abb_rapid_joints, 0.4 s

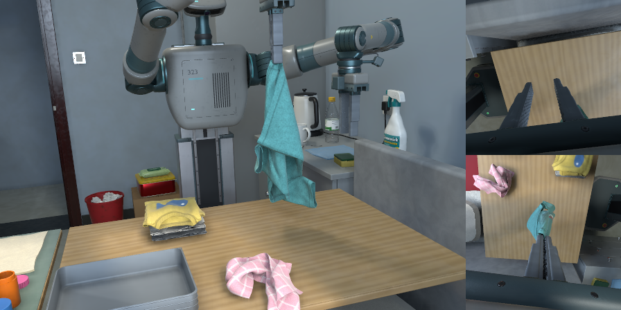R joints 117 -4 -86 57 112 -106 -24, 615 99 461, 0 0 -100, -100 1 0, 3. L joints 115 58 -110 114 103 -86 -34, 535 338 243, 0 -1 -100, 100 5 0, 41. Torso joints 684. Base. Camera 1679 -246 478, -95 20 -23, 21 98 -5
T_ROB_R: MoveAbsJ [117.3,-3.7,-85.8,56.8,112.3,-106.3,-24.5], vmax, fine, tool0;
T_ROB_R: g_MoveTo 2.6;
T_ROB_L: MoveAbsJ [115.2,58.2,-109.6,114.0,102.7,-86.4,-34.0], vmax, fine, tool0;
T_ROB_L: g_MoveTo 40.6;
Set_torso [683.8];
Set_base [0.0,0.0,0.0];

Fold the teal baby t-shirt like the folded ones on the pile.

T_ROB_R: MoveAbsJ [117.8,-3.1,-86.6,57.5,112.8,-105.8,-12.9], vmax, fine, tool0;
T_ROB_R: g_MoveTo 5.5;
T_ROB_L: MoveAbsJ [114.2,60.5,-108.2,113.6,104.8,-83.6,-36.0], vmax, fine, tool0;
Set_base [0.0,0.2,0.0];
